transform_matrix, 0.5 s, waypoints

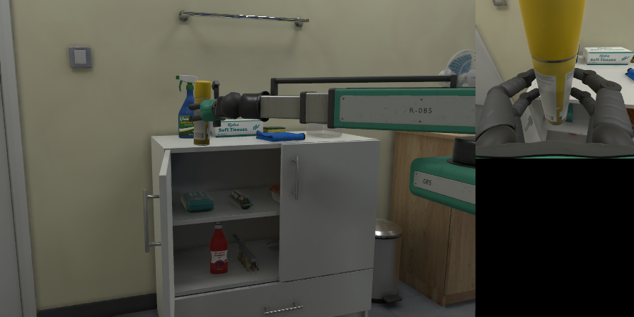R 496 -726 975, 14 -98 -14, -99 -14 0, 49, tips 19 -32 146, 18 33 146, -18 33 146, -18 -33 146. Camera 812 631 1048, -31 -94 -16, -95 31 0
matrix: 0.017 -0.990 0.137 0.496 -0.135 -0.138 -0.981 -0.726 0.991 -0.001 -0.136 0.975; gripper: 0.049; thumb: 0.019 -0.032 0.146; index: 0.018 0.033 0.146; middle: -0.018 0.033 0.146; ring: -0.018 -0.033 0.146

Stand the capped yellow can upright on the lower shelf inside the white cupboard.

matrix: 0.017 -0.990 0.137 0.496 -0.131 -0.138 -0.982 -0.726 0.991 -0.001 -0.132 0.851; gripper: 0.034; thumb: 0.019 -0.010 0.139; index: 0.018 0.000 0.134; middle: -0.018 -0.002 0.133; ring: -0.018 0.001 0.133
